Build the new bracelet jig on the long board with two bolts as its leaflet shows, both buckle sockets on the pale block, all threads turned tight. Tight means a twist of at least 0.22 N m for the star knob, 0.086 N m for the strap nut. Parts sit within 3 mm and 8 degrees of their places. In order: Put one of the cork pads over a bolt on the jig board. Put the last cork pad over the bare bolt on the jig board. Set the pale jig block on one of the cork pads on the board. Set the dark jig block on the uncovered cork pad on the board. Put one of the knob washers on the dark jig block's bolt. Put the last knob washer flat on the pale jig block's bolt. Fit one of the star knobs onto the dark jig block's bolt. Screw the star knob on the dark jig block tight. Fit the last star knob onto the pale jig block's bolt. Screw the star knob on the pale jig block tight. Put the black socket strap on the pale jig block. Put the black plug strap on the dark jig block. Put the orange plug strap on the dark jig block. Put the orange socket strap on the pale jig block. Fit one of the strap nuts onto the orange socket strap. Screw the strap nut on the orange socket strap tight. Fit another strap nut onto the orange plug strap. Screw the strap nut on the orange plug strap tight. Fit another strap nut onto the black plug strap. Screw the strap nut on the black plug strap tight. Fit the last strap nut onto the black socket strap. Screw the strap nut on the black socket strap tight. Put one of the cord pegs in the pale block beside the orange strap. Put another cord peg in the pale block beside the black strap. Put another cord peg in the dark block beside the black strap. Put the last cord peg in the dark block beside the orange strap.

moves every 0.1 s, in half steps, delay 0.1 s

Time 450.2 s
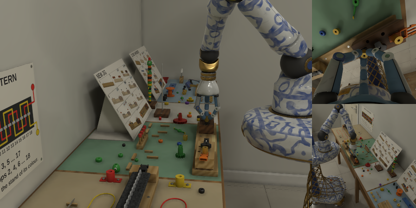C516 R550601575499600500598501518013t500487646i513507646m487506646e558485514

R503500501500606500500i487495493
R503500501500564500500t500509495m513495493
R503500501500520500500
Rt500508496
Rm514494493
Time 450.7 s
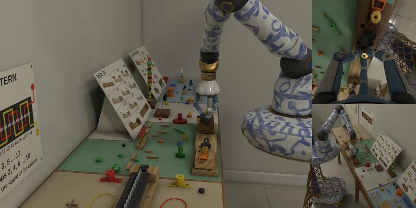C516 R550601575499600500590501457013t500487646i513507646m487507646e555489510

Rt500507497i489496495m511495495
R503498501t500502499i496498499m504498499
R503496501499494498500t500499500i501500500m499500500
R503494501500482500500i501501500m499501500
R501490502500470500500t500499499i502501499m499502499
R500492500500448500500t500498499i502502499m499502499
R500498500500426500500i503502500
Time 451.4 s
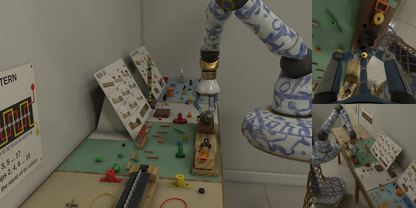C516 R551600575499600500597500474017t500485646i514508646m484508646e558486512

R502500499500406500500t500497500e517476521
R500500500502392499500t500497501m499501501
R500500500502388499500
R500498500500388500500
R500498500500388500500
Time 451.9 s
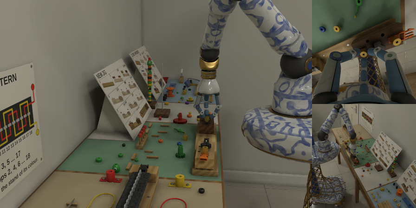C516 R551600575500600500577500564023t500481646i517510646m483510647e564478520

R500500500500386500500
R500500500499386498500e521480534
R500498500499388498500
R500498500500388500500
R500500500500388500500
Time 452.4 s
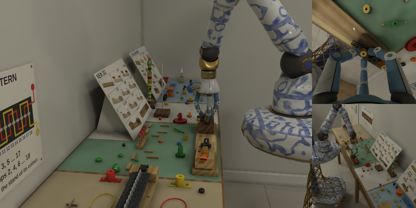C516 R551600575500600500478500598023t500481646i517510646m483510647e571472530

R500500500500388500500e518488529
R500500500500388500500
R500500500500386500500
R500498500499388498500
R500498500499388498500
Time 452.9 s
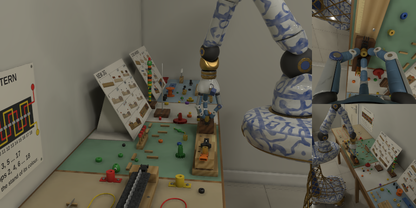C516 R551600575499600500403499525023t500481646i517510646m483510647e576469539

R500500500500390500500
R500500500500390500500
R500500500500388500500e512496521
R500500500500388500500
R499500498500388500500
